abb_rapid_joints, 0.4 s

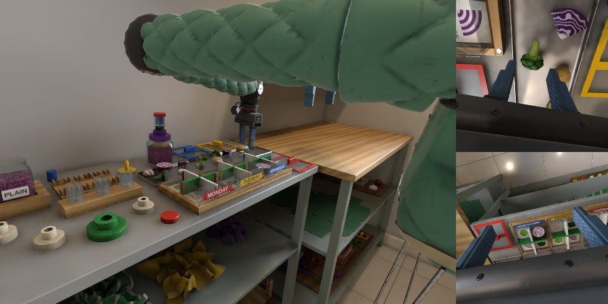R joints 98 37 -78 144 -73 95 -72, 411 -61 1109, 0 0 -100, 0 100 0, 110. L joints 92 9 -101 89 92 -80 -21, 740 -189 904, -1 1 -100, 98 -19 -1, 44. Torso joints 653. Base. Camera 112 603 1164, 65 -71 -29, -72 -69 6
T_ROB_R: MoveAbsJ [98.0,37.4,-78.4,144.0,-73.3,94.7,-72.1], vmax, fine, tool0;
T_ROB_R: g_MoveTo 110.0;
T_ROB_L: MoveAbsJ [91.8,8.8,-101.0,89.3,91.7,-79.6,-20.9], vmax, fine, tool0;
T_ROB_L: g_MoveTo 44.3;
Set_torso [652.9];
Set_base [0.0,0.0,0.0];

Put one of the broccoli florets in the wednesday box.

T_ROB_R: MoveAbsJ [98.0,37.5,-78.4,144.0,-73.3,94.7,-72.2], vmax, fine, tool0;
T_ROB_L: MoveAbsJ [90.7,8.8,-101.5,89.1,90.6,-78.5,-20.6], vmax, fine, tool0;
T_ROB_L: g_MoveTo 50.3;
